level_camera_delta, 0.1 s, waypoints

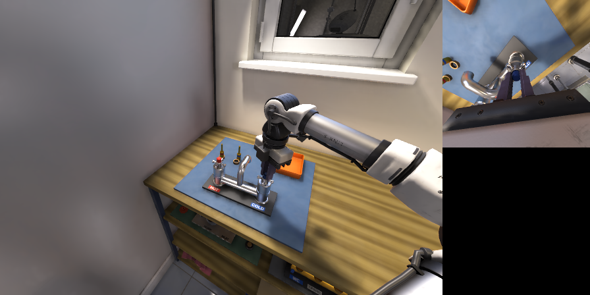R 148 382 393, 0 100 1, 45 1 -89, 17. Base. Camera 526, 0 58 82, 100 0 0

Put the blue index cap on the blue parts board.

R500487500500500500484 B500500500
